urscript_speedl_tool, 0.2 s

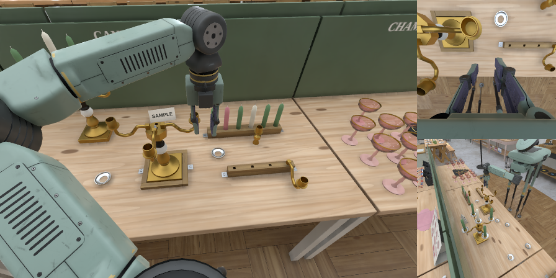R -10 350 404, 0 100 3, 99 0 10, 34. Base. Camera 1353, 0 70 71, 100 0 0

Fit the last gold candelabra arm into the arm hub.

speedl(in_tool([-0.019, 0.245, 0.084, 0.00, 0.00, 0.02]), a=5)
rq_move(183)
set_base([0.000, 0.000, 0.00])
